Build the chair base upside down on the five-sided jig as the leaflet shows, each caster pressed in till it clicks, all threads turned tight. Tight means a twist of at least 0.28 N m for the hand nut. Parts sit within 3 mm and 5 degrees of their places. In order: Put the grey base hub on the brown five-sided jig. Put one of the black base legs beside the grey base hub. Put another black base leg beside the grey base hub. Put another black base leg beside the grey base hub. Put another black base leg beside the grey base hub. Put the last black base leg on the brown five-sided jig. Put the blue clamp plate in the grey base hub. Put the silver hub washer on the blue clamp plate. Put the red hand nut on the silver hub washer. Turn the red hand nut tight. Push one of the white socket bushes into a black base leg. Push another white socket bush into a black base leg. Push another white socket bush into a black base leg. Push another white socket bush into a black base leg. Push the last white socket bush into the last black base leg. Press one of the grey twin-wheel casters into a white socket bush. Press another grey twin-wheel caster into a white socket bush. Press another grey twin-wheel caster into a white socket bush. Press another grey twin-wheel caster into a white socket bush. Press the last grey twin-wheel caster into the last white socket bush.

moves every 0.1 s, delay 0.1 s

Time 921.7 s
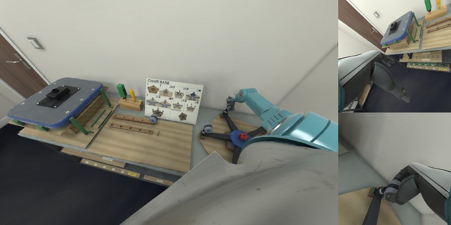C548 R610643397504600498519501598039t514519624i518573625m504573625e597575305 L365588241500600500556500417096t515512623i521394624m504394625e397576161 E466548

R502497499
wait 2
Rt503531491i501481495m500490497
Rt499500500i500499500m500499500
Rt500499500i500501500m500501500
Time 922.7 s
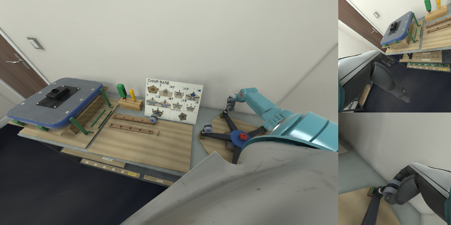C548 R611642396504600498519501598045t515516624i518576625m504576626e598575304 L365588241500600500556500417096t515512623i521394624m504394625e397576161 E466548

Rt500493500i502512500m500509500
Rt500496500i503507500m500505500
Rt501500500i502501500m500500499
R500494500t500501500i501496500
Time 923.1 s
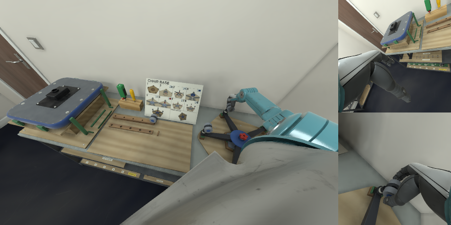C548 R611642396504600498519501598060t515509624i520586625m504584626e598575304 L365588241500600500556500417096t515512623i521394624m504394625e397576161 E466548

R500482500t500501500m500499500
R496469500t500501500
R489462499
R476461497500500501500
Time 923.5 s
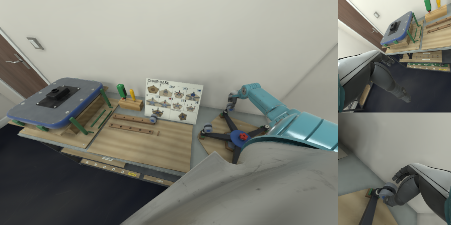C548 R609633396504600498519501598057t515511624i521582625m504582625e601572303 L365588241500600500556500417096t515512623i521394624m504394625e397576161 E466548

R460464495
R447471494
R439480493
R435488492500500501500
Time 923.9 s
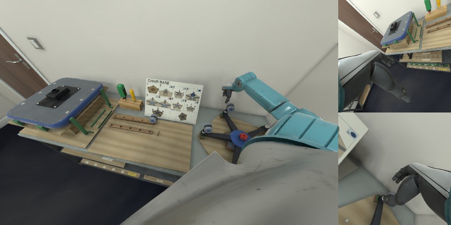C548 R591619394504600498519501598056t515511624i521582625m504582625e605569300 L365588241500600500556500417096t515512623i521394624m504394625e397576161 E466548

R435493492
R435497492
R434500492500500501500
R434502492
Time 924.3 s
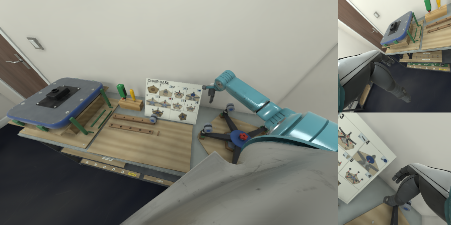C548 R564616391503600498519501598056t515511624i521582625m504582625e599573305 L365588241500600500556500417096t515512623i521394624m504394625e397576161 E466548

R434503492
R435505492500499501500
R435507492
R435509492500500501500
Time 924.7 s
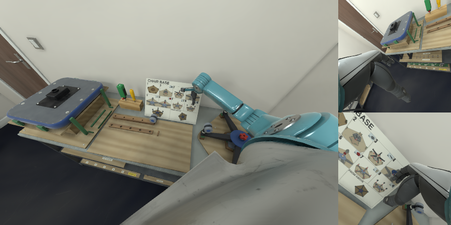C548 R536618387502600499519501598056t515511624i521582625m504582625e583581311 L365588241500600500556500417096t515512623i521394624m504394625e397576161 E466548

R435510493
R435512492501500501500
R436514492e451507505
R437515492500500501500
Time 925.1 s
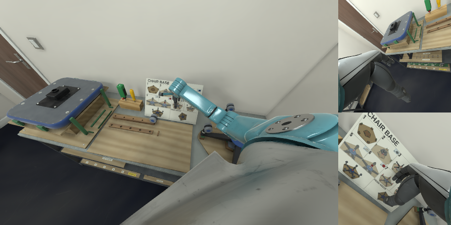C548 R508623384502600499519500598056t515511624i521582625m504582625e562588315 L365588241500600500556500417096t515512623i521394624m504394625e397576161 E466548

R437517492500500501500
R438520492
R440522493501500501500
R450524494
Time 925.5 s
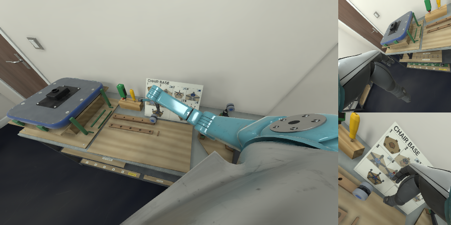C548 R485629381501600499519501598056t515511624i521582625m504582625e540589316 L365588241500600500556500417096t515512623i521394624m504394625e397576161 E466548

R466524495
R482519497
R493509499
hold
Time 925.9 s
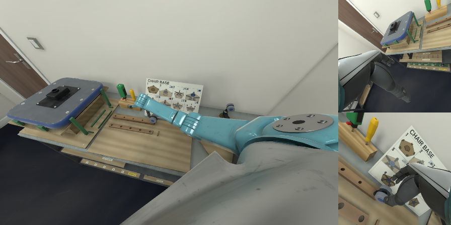C548 R469639379501600500520500598056t515511624i521582625m504582625e525587313 L365588241500600500556500417096t515512623i521394624m504394625e397576161 E466548

hold
R500511500500499501500
R499521500
R500525500
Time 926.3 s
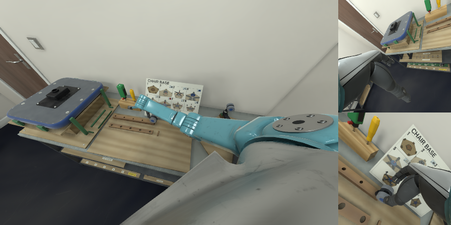C548 R468642379500600500519500598056t515511624i521582625m504582625e524587313 L364588241500600500556500417096t515512623i521394624m504394625e397576161 E466548

R500523501
R500521500
R500518500
R500511500
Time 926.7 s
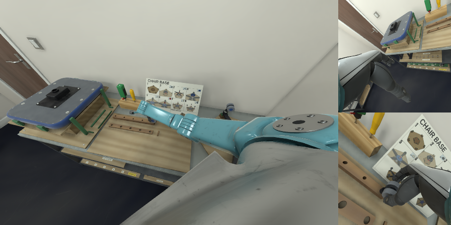C548 R468652379500600500519500598056t515511624i521582625m504582625e521587311 L365588241500600500556500417096t515512623i521394624m504394625e397576161 E466548

hold
hold
hold
Rt500506500i500494500m500494500
Rt500511500i500489500m500489500
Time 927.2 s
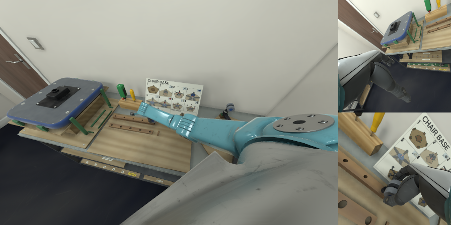C548 R468653379500600500519500598056t515511624i521582625m504582625e520587311 L364588241500600500556500417096t515512623i521394624m504394625e397576161 E466548

Rt500512500i500488500m500488500
Rt500503500i500498500m500499500
Rt501511498i500495499m500499499
Rt501522495i500489497m500496498
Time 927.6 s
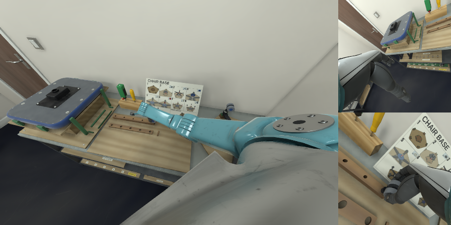C548 R468653379500600500519500598043t515517625i521575626m504575626e520587311 L364588241500600500556500417096t515512623i521394624m504394625e397576161 E466548

Rt502525494i500484496m500492497
hold
R500495500t502526493i499481495m500489497
R500487500i499482496
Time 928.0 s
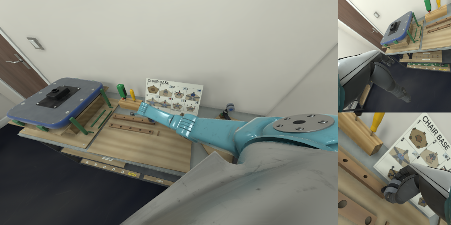C548 R468653379500600500519500598040t515519624i521574625m504575625e520587311 L365588241500600500556500417096t515512623i521394624m504394625e397576161 E466548

R501481500
R501478500
R510478499500501500500e517503506
R524480498500503500500
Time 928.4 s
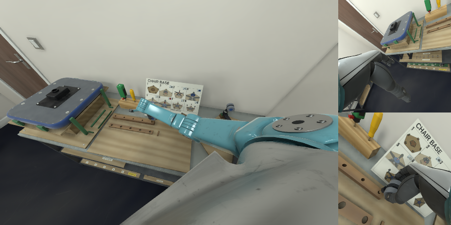C548 R468645379499600500519500598040t515519624i521574625m504575625e523587312 L365588241500600500556500417096t515512623i521394624m504394625e397576161 E466548

R542484497500504499500
R556487496499505499500
R564490495499506500500
R567492494499507500500
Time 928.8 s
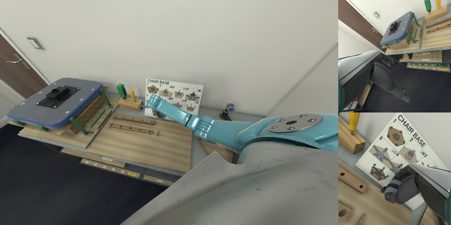C548 R484639378500600500524500597040t515519624i521574625m504575625e539592312 L364588241500600500556500417096t515512623i521394624m504394625e397576161 E466548

R567494494499507499500
R567495494500507499500e555498491
R567496494500507499500
R568496495499507499500
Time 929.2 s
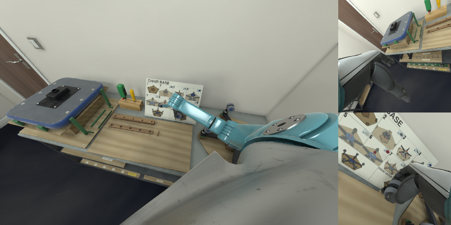C548 R516636375500600500535500594040t515519624i521574625m504575625e563594308 L365588241500600500556500417096t515512623i521394624m504394625e397576161 E466548

R567497495499507500500
R567498494500507500500
R567498494500507499500
R567498494499507499500
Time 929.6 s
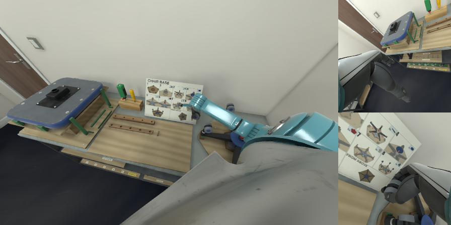C548 R541635373500600499543501590040t515519624i521574625m504575625e585589301 L364588241500600500556500417096t515512623i521394624m504394625e397576161 E466548

R567498494499507499500e540475480
R567499494500507499500e536475479
R567499495500507499500
R568500494499507499500
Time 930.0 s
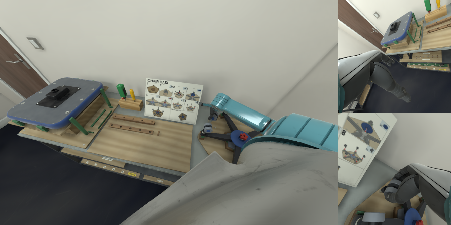C548 R570634370500600499552501586040t515519624i521574625m504575625e603579292 L365588241500600500556500417096t515512623i521394624m504394625e397576161 E466548

R568499494500507499500
R568500494500507499500
R567500494500507499500
R567500494499507499500e509489486
